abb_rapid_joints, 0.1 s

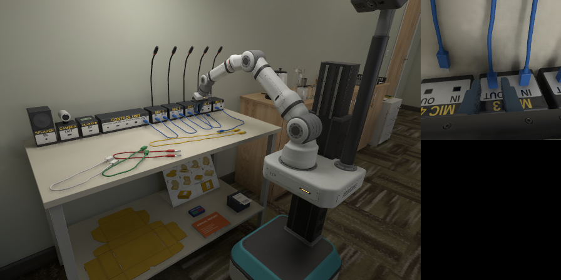R joints 91 48 70 1 37 -1, 43 -763 858, 0 -43 -90, 100 -2 0, 29. Torso joints 385. Base. Camera 1000 507 1301, -60 -70 -38, -77 63 3
MoveAbsJ [91.4,47.7,69.9,0.6,36.7,-0.8], vmax, fine, tool0;
g_MoveTo 29.3;
Set_torso [385.4];
Set_base [0.0,0.0,0.0];

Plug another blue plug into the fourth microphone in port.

MoveAbsJ [93.1,44.7,72.1,-1.3,38.0,3.8], vmax, fine, tool0;
g_MoveTo 31.8;
